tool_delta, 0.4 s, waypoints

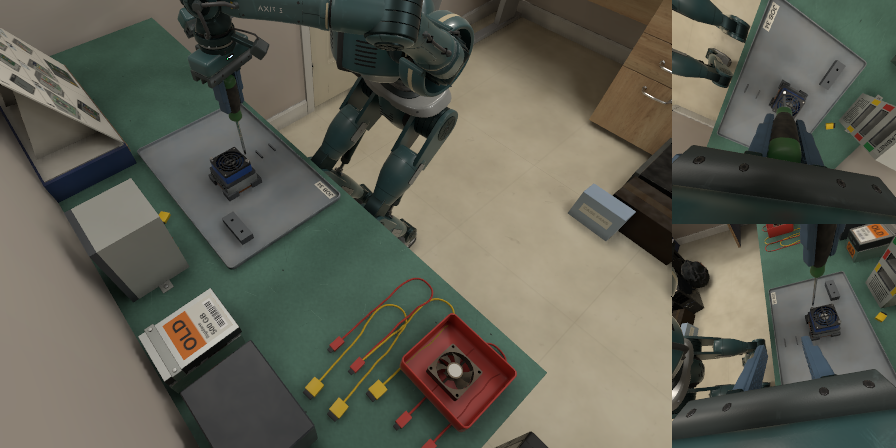R -243 548 845, 46 71 -54, -76 -1 -65, 48. L -213 536 678, -1 100 0, -55 -1 -84, 29. Base. Camera 778, -1 82 58, 100 1 0

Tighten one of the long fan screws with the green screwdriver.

R500500500500500500500 L503499511500500500471 B500501500
